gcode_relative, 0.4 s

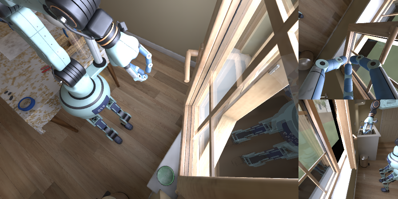R 411 93 1330, 35 27 -90, 92 8 39, 10, tips 0 -12 146, 11 7 146, -11 6 146. Camera 616 -125 1706, -31 35 -88, 81 58 -6

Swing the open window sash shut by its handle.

G91 G1 X13.7 Y15.8 Z-0.7 A-3.9 B-6.5 C5.4 S10.3
